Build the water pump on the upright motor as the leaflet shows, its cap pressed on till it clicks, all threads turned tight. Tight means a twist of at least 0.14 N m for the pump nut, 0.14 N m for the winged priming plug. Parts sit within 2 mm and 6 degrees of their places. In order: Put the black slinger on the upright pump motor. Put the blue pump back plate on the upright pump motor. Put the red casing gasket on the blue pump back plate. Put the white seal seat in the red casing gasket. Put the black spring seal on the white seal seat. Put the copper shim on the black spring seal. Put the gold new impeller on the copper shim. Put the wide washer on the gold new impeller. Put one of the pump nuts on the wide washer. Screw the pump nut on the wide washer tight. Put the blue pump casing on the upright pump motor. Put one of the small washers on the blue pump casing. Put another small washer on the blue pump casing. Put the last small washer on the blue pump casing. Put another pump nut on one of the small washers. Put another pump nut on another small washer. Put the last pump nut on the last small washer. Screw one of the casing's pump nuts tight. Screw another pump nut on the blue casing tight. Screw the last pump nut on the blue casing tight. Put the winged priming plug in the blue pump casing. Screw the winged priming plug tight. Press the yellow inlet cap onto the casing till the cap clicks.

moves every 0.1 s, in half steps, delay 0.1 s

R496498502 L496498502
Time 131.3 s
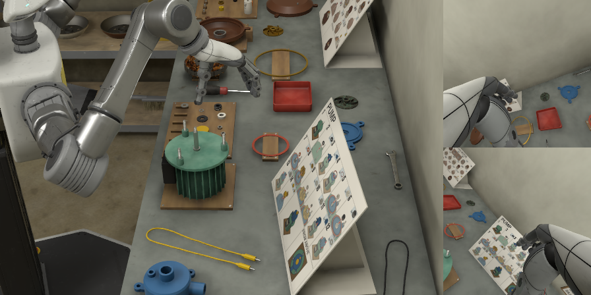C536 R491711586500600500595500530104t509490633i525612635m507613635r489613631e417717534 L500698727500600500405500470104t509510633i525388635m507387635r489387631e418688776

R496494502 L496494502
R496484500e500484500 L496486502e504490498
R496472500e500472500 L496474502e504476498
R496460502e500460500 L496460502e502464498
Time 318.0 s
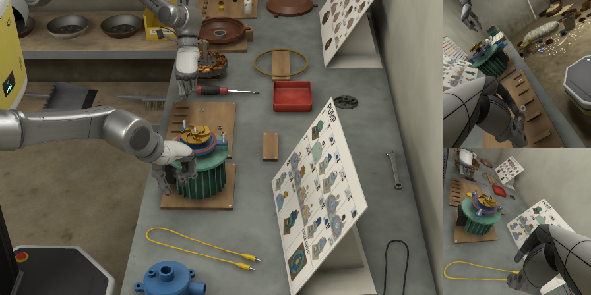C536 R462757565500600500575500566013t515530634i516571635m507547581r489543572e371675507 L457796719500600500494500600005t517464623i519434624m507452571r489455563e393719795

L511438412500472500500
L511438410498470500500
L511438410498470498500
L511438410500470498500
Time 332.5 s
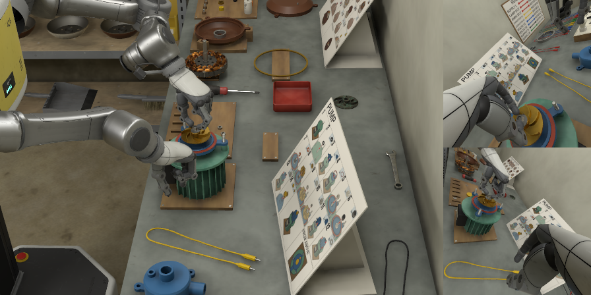C536 R462757564500600500575500566013t515530634i516571635m507547581r489543572e371675507 L470766634502600496417504555007t517466622i518433624m507452570r489454561e435736737

Lm499500506r500501506
Lm499500506r500501506
Lm500500506r500501505
Lm500501504r500501504
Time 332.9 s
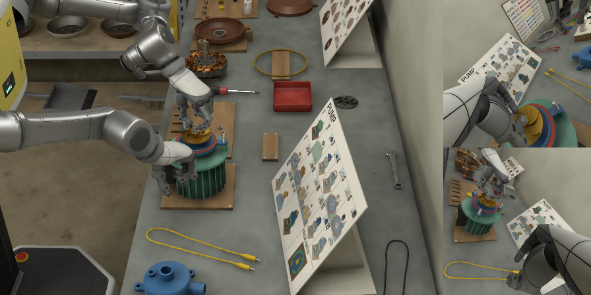C536 R462757564500600500575500566013t515530634i516571635m507547581r489543572e371675507 L470766634502600496417504555009t517468623i518431624m507453579r489456570e435736737

Lm500500502
hold
L498498502500492500500t500498499i500502499
L498498502500480500500t501495499i501505498m500500499r500500499
L496500500502458502500t500498499i500502499m500500501r500501500
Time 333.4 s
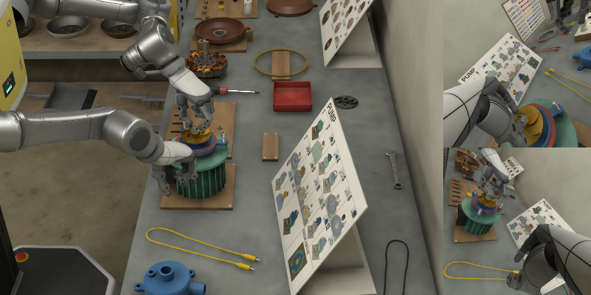C536 R462757564500600500575500566013t515530634i516571635m507547581r489543572e371675507 L470766634502600496415504552008t517467622i518432624m507453580r489456571e435736736

L494500498502432502500t500496499i501504499m500500499r500500499
L496500496504414502500t500501501i500499501m500500501r500500501e511514410
L496500496504408504500e518486406
L496498498504420504500e523458424
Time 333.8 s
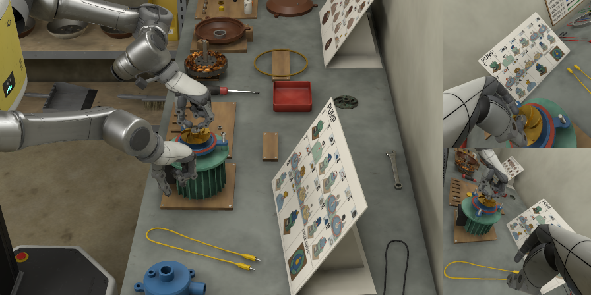C536 R461757564500600500575500566013t515530634i516571635m507547581r489543572e371675507 L470766634501600498400501504004t517464622i519434623m507453579r489457571e437738720

L496498500504442502500t500501500e519454448
L498496502502466500500t501496500i500503500
Lt501495500i500505500e504488484
L498498504t501495500i500505500
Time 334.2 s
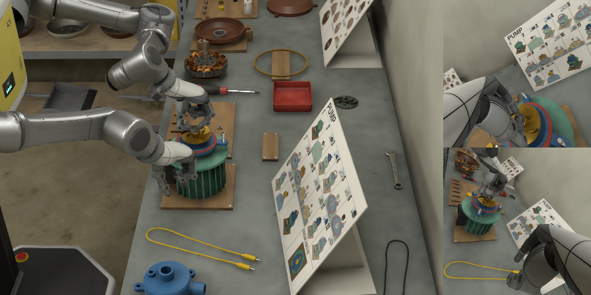C536 R462757564500600500575500566013t515530634i516571635m507547581r489543572e371675507 L469766633500600499405500468003t517463622i519434624m507453580r489456572e440732713

Lt500499499i500502499
Lt500496498i501504497m500499499r500500498
Lt501492497i502508496m500500496r500500497
Lt500493498i501506497r500500497
Lt500496499i500503499m500500497r500500497
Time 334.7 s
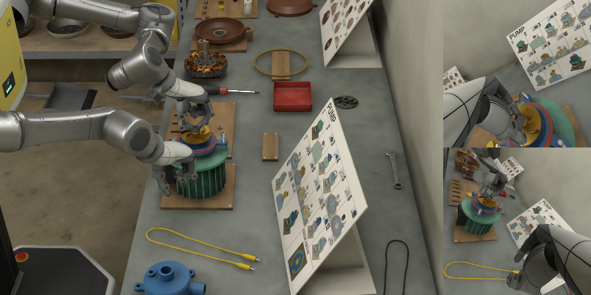C536 R461757564500600500575500566013t515530634i516571635m507547581r489543572e371675507 L469766634500600500405500468000t518461622i519437623m507453577r489456569e440732713

Lt500496499m500500497r500500497
hold
L498498502500526500500r500499498e506476526
L498500502500570500500e507458572
